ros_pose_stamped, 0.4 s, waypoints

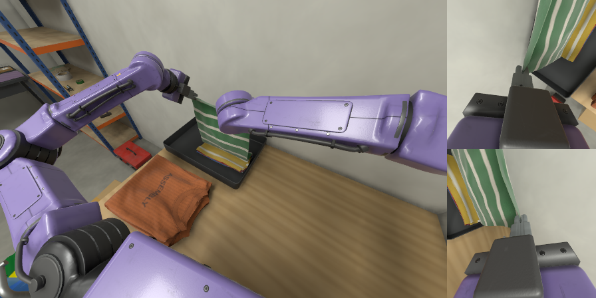R 547 125 1152, 83 11 -54, 55 -10 83, 2. L 589 347 1148, 73 -13 -67, -66 12 -74, 2. Base. Head 22 48. Camera 124 29 1446, 62 25 -74, 37 -93 0
right_pose: {position: {x: 0.5470, y: 0.1249, z: 1.1517}, orientation: {x: 0.635, y: 0.607, z: 0.385, w: 0.282}}
right_gripper: {position: 0.0020}
left_pose: {position: {x: 0.5891, y: 0.3474, z: 1.1484}, orientation: {x: -0.586, y: 0.701, z: -0.311, w: 0.262}}
left_gripper: {position: 0.0020}
base: {forward: 0.0000, left: 0.0000, turn_left: 0.000}
head: {pan: 0.383, tilt: 0.838}

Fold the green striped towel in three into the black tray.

right_pose: {position: {x: 0.5074, y: 0.1316, z: 1.1054}, orientation: {x: 0.660, y: 0.618, z: 0.354, w: 0.238}}
right_gripper: {position: 0.0003}
left_pose: {position: {x: 0.5494, y: 0.3545, z: 1.1014}, orientation: {x: -0.596, y: 0.718, z: -0.277, w: 0.230}}
left_gripper: {position: 0.0001}
base: {forward: -0.0001, left: 0.0000, turn_left: 0.000}
